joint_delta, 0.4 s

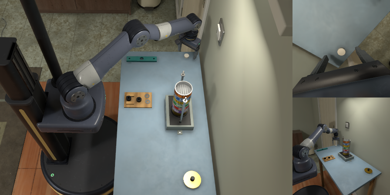R joints -33 70 31 0 79 -20, 610 360 35, 0 0 -100, -80 59 0, 90. Torso joints 428. Base. Camera 390 -737 1284, 0 54 -84, 100 1 1

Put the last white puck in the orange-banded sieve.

R500514507500480500450 B500500500
